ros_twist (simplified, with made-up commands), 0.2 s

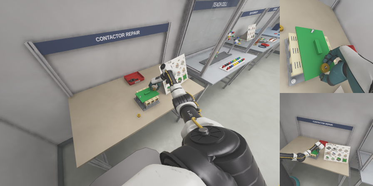R 519 -482 117, 0 0 -100, 68 73 0, 30, tips 15 24 125, 23 69 126, 6 69 125, -10 40 66, -22 39 59. Base. Head -32 46. Camera 61 -48 708, 59 -36 -72, -52 -85 0

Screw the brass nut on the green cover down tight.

twist: {linear: {x: 0.001, y: 0.003, z: 0.000}, angular: {x: 0.01, y: 0.00, z: -0.09}}
gripper: {position: 0.020}
thumb: {thumb_x: -0.001, thumb_y: 0.030, thumb_z: 0.000}
index: {index_x: -0.004, index_y: -0.022, index_z: 0.001}
middle: {middle_x: 0.000, middle_y: -0.022, middle_z: 0.001}
ring: {ring_x: 0.000, ring_y: 0.000, ring_z: 0.000}
little: {little_x: 0.000, little_y: 0.000, little_z: 0.000}
cmd_vel: {linear: {x: 0.000, y: 0.000}, angular: {z: 0.00}}
head: {pan: 0.00, tilt: 0.00}
